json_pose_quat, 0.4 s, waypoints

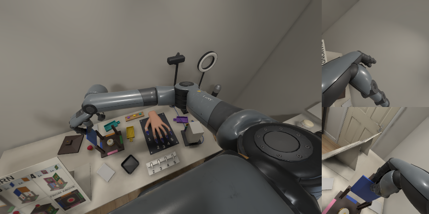R 499 202 1024, -1 12 -99, -1 99 12, 0, tips 17 39 123, 24 53 124, 6 53 124, -14 43 56. L 370 432 1306, 84 -54 5, -53 -81 25, 96, tips 17 13 122, 29 -106 123, 6 -107 125, -18 -107 121. Base. Head -23 51. Camera 120 -30 1526, 58 -25 -78, -40 -92 0
{"right": {"position": [0.499, 0.202, 1.024], "rotation": [0.004, 0.007, -0.998, -0.059], "gripper": 0.000, "thumb": [0.017, 0.039, 0.123], "index": [0.024, 0.053, 0.124], "middle": [0.006, 0.053, 0.124], "ring": [-0.014, 0.043, 0.056]}, "left": {"position": [0.370, 0.432, 1.306], "rotation": [0.289, 0.682, -0.106, 0.663], "gripper": 0.096, "thumb": [0.017, 0.013, 0.122], "index": [0.029, -0.106, 0.123], "middle": [0.006, -0.107, 0.125], "ring": [-0.018, -0.107, 0.121]}, "base": [0.000, 0.000, 0.000], "head": [-0.410, 0.889]}

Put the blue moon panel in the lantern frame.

{"right": {"position": [0.500, 0.203, 0.991], "thumb": [0.022, 0.064, 0.112], "index": [0.023, 0.039, 0.117], "middle": [0.006, 0.042, 0.117], "ring": [-0.013, 0.043, 0.056]}, "base": [0.000, 0.000, -0.001]}
